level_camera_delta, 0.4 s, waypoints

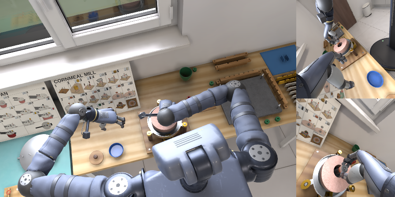R -23 1122 518, -1 100 0, 5 0 100, 19, tips 15 30 124, 25 64 125, 6 63 124, -10 43 56, -22 42 51. L -268 1095 449, 0 100 0, -98 0 -21, 70, tips 15 -4 125, 23 -90 126, 7 -89 126, -10 -40 66, -21 -39 60. Base. Camera 1307, -8 88 48, 100 9 0

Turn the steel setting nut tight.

R498500500500508499506t500496500i499504500m499503500r500500500l500500500 L499500499500500500500t500500500i500500500m500500500r500500500l500500500 B500500500
